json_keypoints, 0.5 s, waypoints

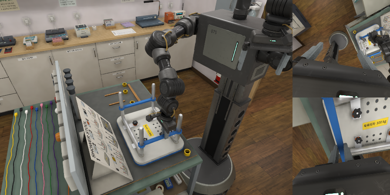R 511 63 143, 0 0 -100, -15 -99 0, 17. L 302 280 557, 0 0 -100, 64 -76 0, 110. Base. Camera 937 553 876, -43 -67 -61, -84 54 -1
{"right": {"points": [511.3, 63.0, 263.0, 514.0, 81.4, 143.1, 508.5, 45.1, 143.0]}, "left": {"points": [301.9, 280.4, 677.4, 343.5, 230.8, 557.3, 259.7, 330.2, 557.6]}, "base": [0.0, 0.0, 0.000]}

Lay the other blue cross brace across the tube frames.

{"right": {"points": [510.1, 59.1, 286.8, 514.2, 83.8, 166.8, 506.3, 34.8, 166.7]}, "left": {"points": [327.0, 274.9, 605.5, 344.8, 243.4, 485.9, 294.2, 291.8, 486.1]}}
